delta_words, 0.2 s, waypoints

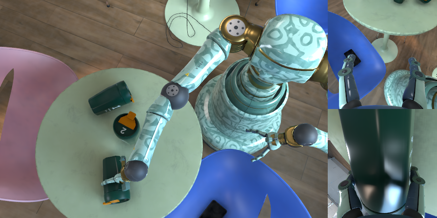R -173 1057 92, -48 87 -13, 86 49 12, 73, tips 0 -41 98, 0 42 98. L 275 1015 209, -79 61 -6, -9 -2 100, 83, tips 0 50 96, 0 -49 97. Camera 1787, -1 95 31, 100 1 0

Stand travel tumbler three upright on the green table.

R up 4 tipaway 0 close 15t500540495i500440480
